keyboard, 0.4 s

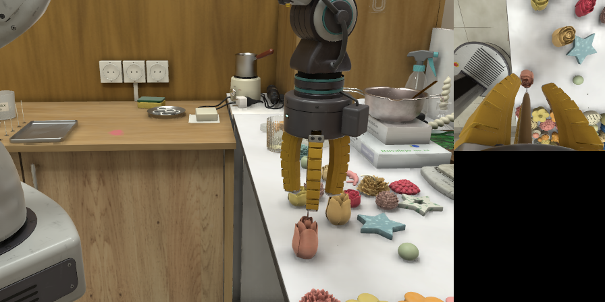R 124 262 561, 2 100 1, 95 -2 32, 45. Camera 360, 0 33 94, 100 -1 0

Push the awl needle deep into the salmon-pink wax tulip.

> a6 r1 s2 j1 x1
